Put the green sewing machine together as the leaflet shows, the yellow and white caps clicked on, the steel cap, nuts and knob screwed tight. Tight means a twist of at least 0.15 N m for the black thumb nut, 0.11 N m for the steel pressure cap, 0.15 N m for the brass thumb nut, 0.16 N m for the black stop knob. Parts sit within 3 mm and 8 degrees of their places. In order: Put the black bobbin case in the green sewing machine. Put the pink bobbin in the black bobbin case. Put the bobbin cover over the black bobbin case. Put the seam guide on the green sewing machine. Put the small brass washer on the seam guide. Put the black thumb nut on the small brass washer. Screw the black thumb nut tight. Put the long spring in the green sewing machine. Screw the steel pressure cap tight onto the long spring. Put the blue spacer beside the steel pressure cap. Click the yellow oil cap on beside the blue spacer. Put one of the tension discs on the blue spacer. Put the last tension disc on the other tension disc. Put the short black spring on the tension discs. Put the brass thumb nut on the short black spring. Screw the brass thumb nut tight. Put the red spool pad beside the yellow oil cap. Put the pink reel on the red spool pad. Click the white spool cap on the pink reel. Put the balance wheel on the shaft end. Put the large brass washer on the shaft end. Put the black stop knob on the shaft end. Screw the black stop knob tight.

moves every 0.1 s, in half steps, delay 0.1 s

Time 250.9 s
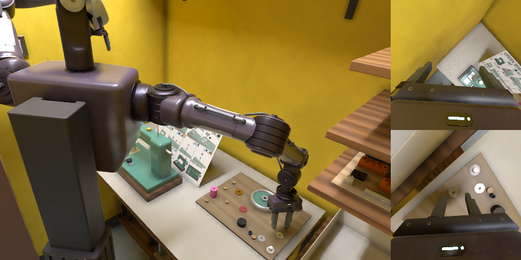C529 R591694416502599485401499485042e548578386 L386571564505592539599500489110e343519474

R499508497
hold
hold
hold
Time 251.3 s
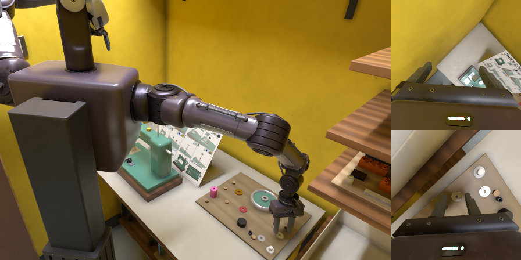C529 R592697415502599484401500487042e549579388 L385571564505592539599499489110e343519474

hold
hold
R496498500
R494498501
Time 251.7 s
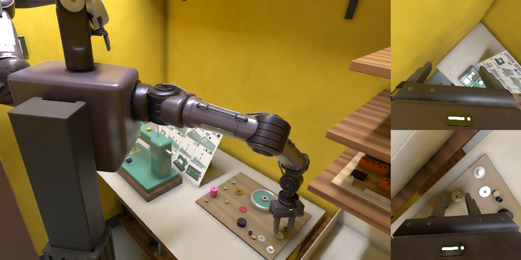C529 R592697415502599484401500487042e549579388 L386571564505592539599500489110e343519474

hold
hold
hold
R499512497
